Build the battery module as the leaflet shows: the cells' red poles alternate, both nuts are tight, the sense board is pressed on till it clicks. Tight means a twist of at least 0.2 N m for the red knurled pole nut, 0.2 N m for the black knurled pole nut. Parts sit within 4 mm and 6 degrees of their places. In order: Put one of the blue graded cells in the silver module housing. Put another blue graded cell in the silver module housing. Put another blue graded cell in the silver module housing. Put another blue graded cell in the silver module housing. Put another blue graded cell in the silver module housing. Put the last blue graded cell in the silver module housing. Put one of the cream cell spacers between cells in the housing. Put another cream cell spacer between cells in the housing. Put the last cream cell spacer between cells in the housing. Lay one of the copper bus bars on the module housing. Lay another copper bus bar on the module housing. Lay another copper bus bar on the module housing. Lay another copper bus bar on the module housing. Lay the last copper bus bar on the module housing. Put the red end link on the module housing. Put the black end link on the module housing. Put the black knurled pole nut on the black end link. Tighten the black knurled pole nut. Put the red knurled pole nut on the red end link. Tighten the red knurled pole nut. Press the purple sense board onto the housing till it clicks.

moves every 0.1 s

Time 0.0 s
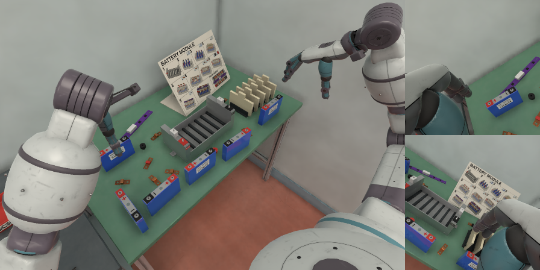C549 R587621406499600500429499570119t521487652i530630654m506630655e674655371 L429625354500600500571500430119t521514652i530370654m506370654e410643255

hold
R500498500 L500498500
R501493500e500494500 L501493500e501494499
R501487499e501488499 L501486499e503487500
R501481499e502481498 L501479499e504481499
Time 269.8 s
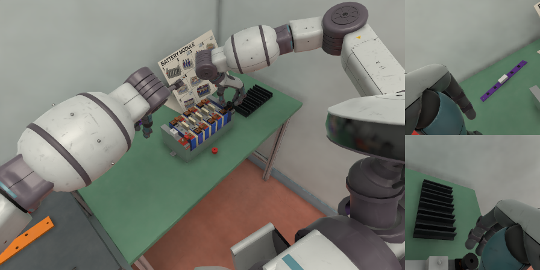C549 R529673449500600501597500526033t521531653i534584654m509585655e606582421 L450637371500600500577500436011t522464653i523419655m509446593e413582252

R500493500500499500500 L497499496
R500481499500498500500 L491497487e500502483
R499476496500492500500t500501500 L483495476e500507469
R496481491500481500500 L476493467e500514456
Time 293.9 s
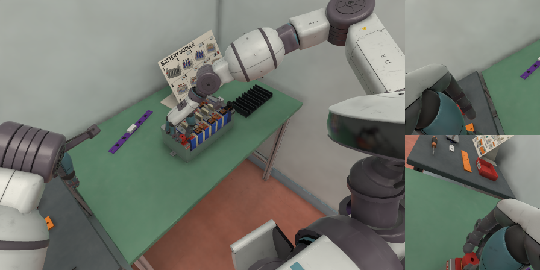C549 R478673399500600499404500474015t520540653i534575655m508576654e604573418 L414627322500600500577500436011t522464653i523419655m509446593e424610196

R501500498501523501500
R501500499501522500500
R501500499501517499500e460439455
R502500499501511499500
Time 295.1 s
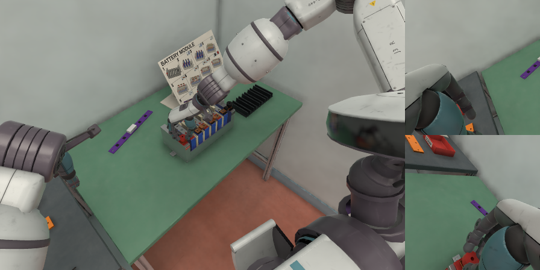C549 R478673399499600499402499520015t521541653i534576655m508577654e590544401 L414627323500600500577500436011t522464653i523419655m509446593e424610196

R501500499501506500500
R501500499500506500500
R501500499500506500500
R501500499500506500500
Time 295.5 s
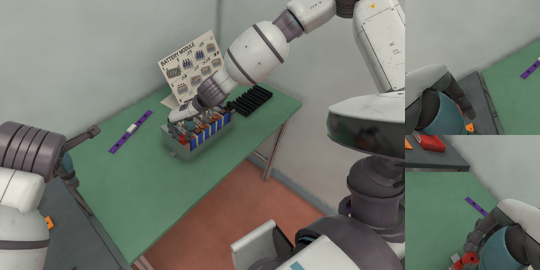C549 R478673399499600500404499529015t522541653i534576655m508576654e593548404 L414627323500600500577500436011t522464653i523419655m509446593e424610196

R501500499500506500500
R501500499500506499500
R501500499501507499500
R501500499501507500500
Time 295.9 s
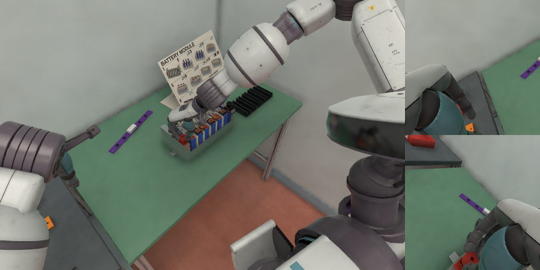C549 R478673399499600500408500538015t522541653i534576655m508576654e593550406 L414627322500600500577500436011t522464653i523419655m509446593e424610196

R501500499500509500500
R501500499500520500500e492503499
R500501499500534499500e484508500
R500501499501544499500t502520493i497484495m500489495
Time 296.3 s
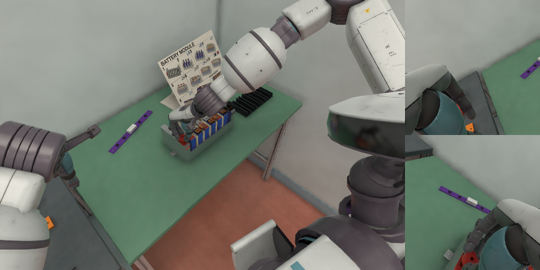C549 R478673399499600499427500568015t522541653i534577655m508576654e591552406 L414627322500600500577500436011t522464653i523419655m509446593e424610196

R500500500501552499500e459504487
R499501500501558499500e447500478
R499500500501560498500
R499500500501560498500e446510477
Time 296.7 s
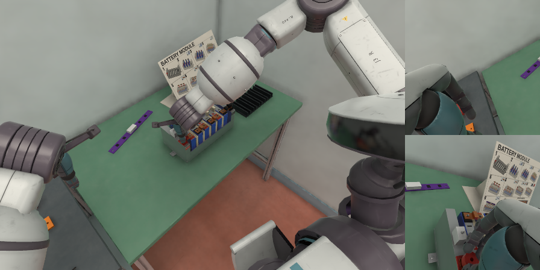C549 R478673399498600499499501600015t522539653i534575655m509575654e573554400 L414627322500600500577500436011t522464653i523419655m509446593e424610196

R499500501501557498500
R499500500501555498500e463532494
R499500500501553498500e473548506
R499500501500553498500e482553511
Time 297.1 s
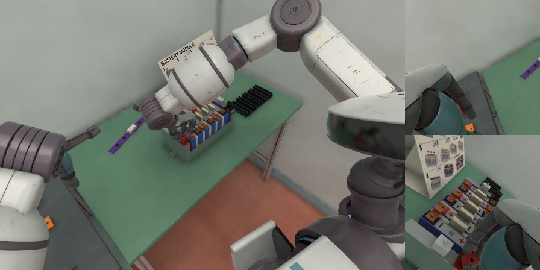C549 R477673399499600500570501571015t521539653i534575655m509575654e559566398 L414627322500600500577500436011t522464653i523419655m509446593e424610196

R499500501500546498500e485537504
R500501500500536499500e483508491
R500501500500528499500e476474471
R500500500500518499500e479469470
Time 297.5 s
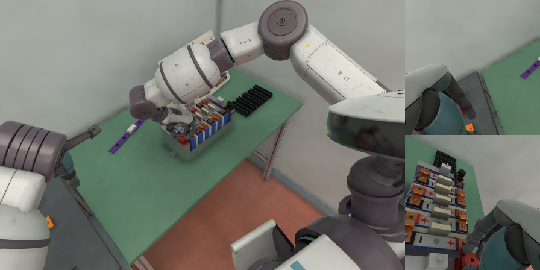C549 R477673399499600500596501529015t521539653i534574655m508575654e552571394 L414627323500600500577500436011t522464653i523419655m509446593e424610196

Rt504523493i497487496m500492497
R500500501
hold
Rt503518495i498489496m500493497
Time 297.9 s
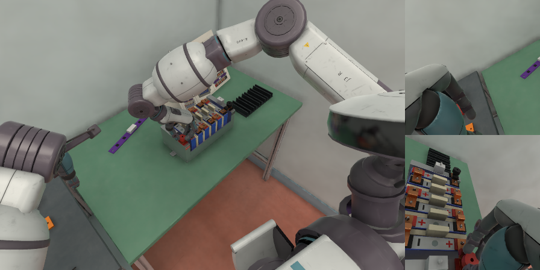C549 R477673399500600500596500526016t521539653i534575655m509575654e549567390 L414627323500600500577500436011t522464653i523419655m509446593e424609196

Rt501507499i499496499m500497499
R500499501t500500499i500501500m500501500
Rt500500499
R500498501500498500500t500500499i500501500m500501500
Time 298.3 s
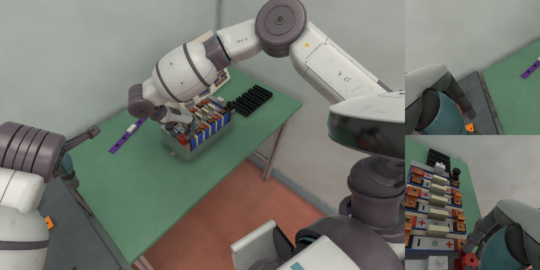C549 R477673399500600500596500527019t521537653i534576655m508577654e549567390 L414627322500600500577500436011t522464653i523419655m509446593e424609196

R500497500500488500500t501500500i500501500m500501500e510505510
R500496499500474500500t500498501i500503500m500503500e519513521
R501496499500460500500t500494500i500507499m500506499e529517529
R501494500500450501500t500496500i499507499m500506499e533506526
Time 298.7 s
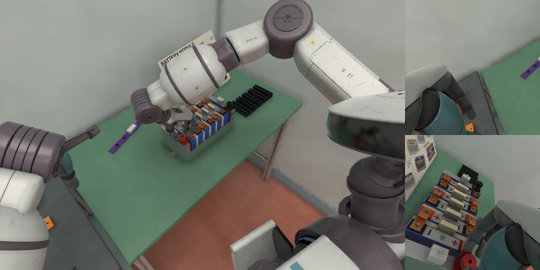C549 R477671399500600500577500564028t521533653i534581655m508582654e555571397 L414627323500600500577500436011t522464653i523419655m509446593e424610196

R501496500500445501500m500504500e535493520
R501497499500443501500i500501500e537482515
R501500497500443501500e545491521
R502500498500443501500e554504528
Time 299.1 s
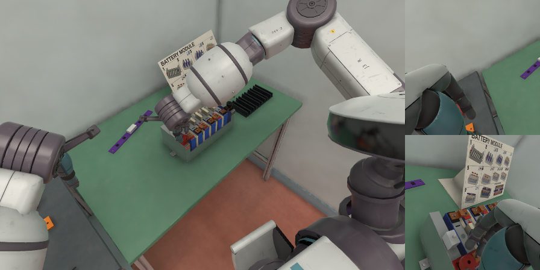C549 R477670398501600500507500600031t521532653i534584654m508584654e570567405 L414627322500600500577500436011t522464653i523419655m509446593e424610196

R503501500499443501500
R502500501499443502500e559504523
R502500500499444502500
R502499499499446502500e554506516
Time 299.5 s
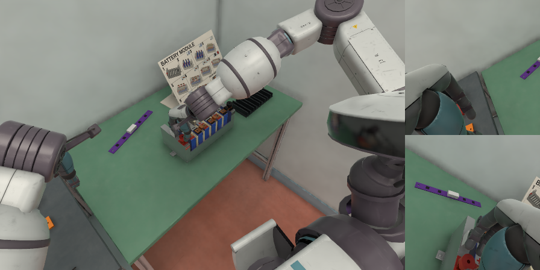C549 R478670399501600501433500574031t521532653i534584654m508584654e593569415 L415627323500600500577500436011t522464653i523419655m509446593e424610196

R502500499499452502500
R501500501498460502500e531501506
R501501501498465501500
R500500501498468501500
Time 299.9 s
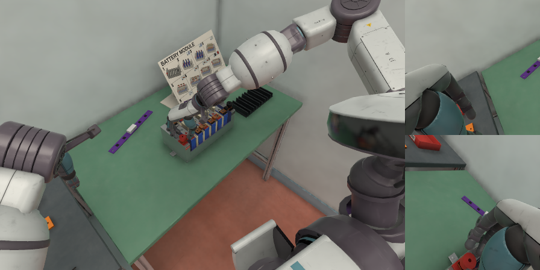C549 R478670399500600501404500526031t521532653i534584654m508584654e605570417 L414627323500600500577500436011t522464653i523419655m509446593e424610196

R500500501499472501500
R499499501499474501500
R499499501499475501500e510529510
R499500501498475501500
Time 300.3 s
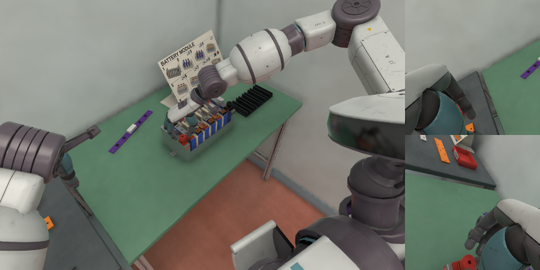C549 R478670399500600501401500489031t521532653i534584654m508584654e609575420 L414627322500600500577500436011t522464653i523419655m509446593e424610196

R500501502498473500500
R500500501499471500500
R499500500499471500500e494540506
R499501500499469500500
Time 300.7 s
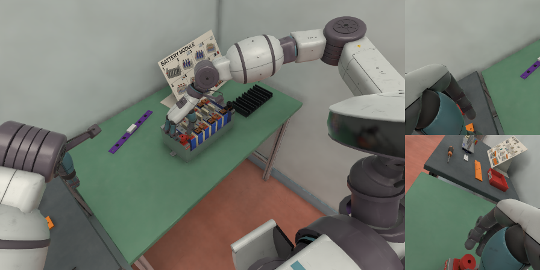C549 R478670399499600501413500451031t521532653i534584654m508584654e610593424 L414627323500600500577500436011t522464653i523419655m509446593e424610196

R499501500500464500500
R499501499500458500500e468532498
R499500500499452499500
R498500500499447499500e445517489
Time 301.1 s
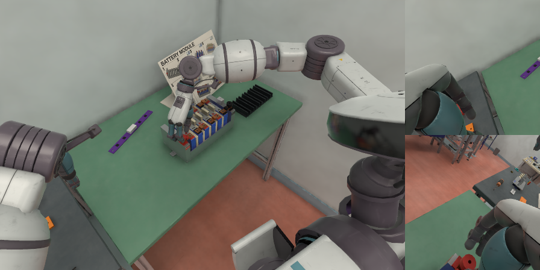C549 R479670400498600500459499409031t521532653i534584654m508584654e599606423 L415627323500600500577500436011t522464653i523419655m509446593e424610196

R498501499500444499500
R497500498501443499500e437501480
R498500498501443498500
R498500499501443498500e443493475
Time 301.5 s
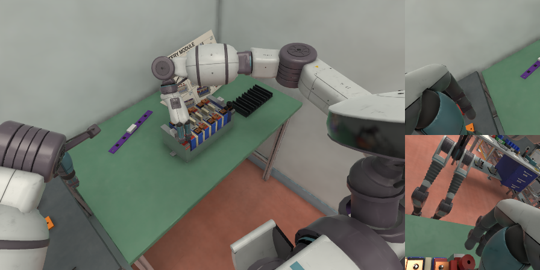C549 R478670399497600499537500407031t521532653i534584654m508584654e576609416 L414627322500600500577500436011t522464653i523419655m509446593e424609196

R498503499501443498500e451490476
R498504499502444498500e457476477
R499505499502449498500e468476481
R499502499502457499500e478473485
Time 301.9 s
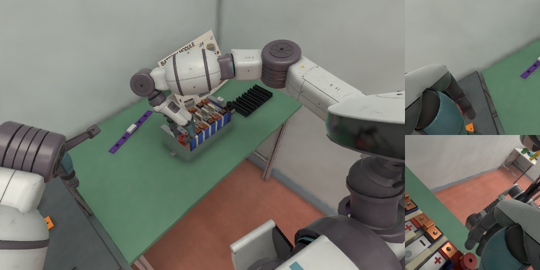C549 R477672399499600499591501458031t521532653i534584654m508584654e560603408 L414627322500600500577500436011t522464653i523419655m509446593e424610196

R500502499502472499500e486475489
R501500500502487499500
R501500501
R500501500500500500500
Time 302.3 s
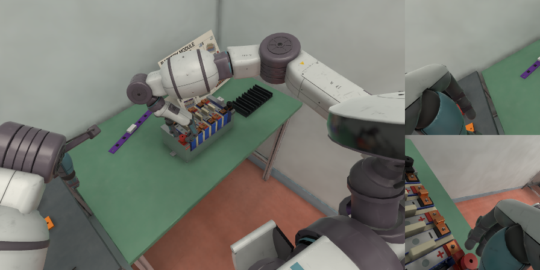C549 R478672399500600500597501475031t521532653i534584654m508584654e557596405 L414627322500600500577500436011t522464653i523419655m509446593e424610196

hold
Re500505501
Re501511502
R500500500e503515503
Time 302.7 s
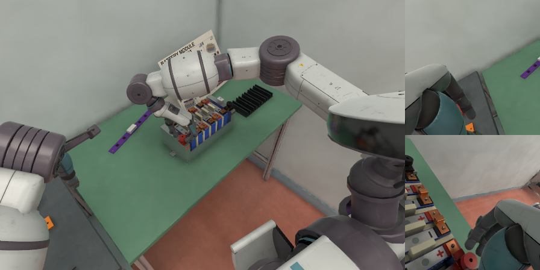C549 R477672399499600500597500475031t521532653i534584654m508584654e557599406 L414627322500600500577500436011t522464653i523419655m509446593e424610196

Rt500501500i500499500e502511502
Rt500504500i500496500m501496500
R500501500e498496499
Rt500504500i500496500m500496500e499495499
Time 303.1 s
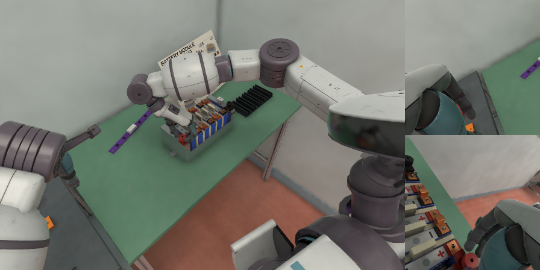C549 R478673399500600500597500475024t521536653i534580654m509581654e558601406 L414627323500600500577500436011t522464653i523419655m509446593e424609196

R500501499500502500500t500503500i500496500m500496500
R500501500500513500500t500503500i500496500m500496500
R500502501500528500500t500498500i500495500m500496500e507507505
R500501501500543500500t500502500i499499500m500499500
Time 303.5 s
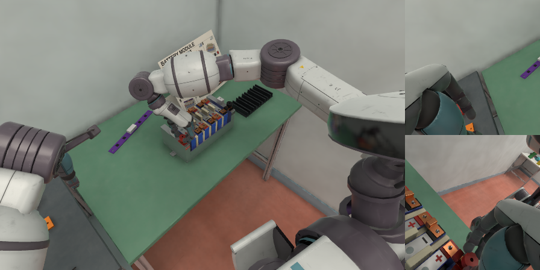C549 R478673399500600501587501450020t521536653i534576655m509577655e559602407 L414627322500600500577500436011t522464653i523419655m509446593e424609196

R501501501499554500500t501512497i498496498m499496498e529511517
R501501500499558501500t502520494i498492497m499492496
R501500500499557501500t502522493i498490496m499491496
R501500499499558501500i498489496m500490496e555507523
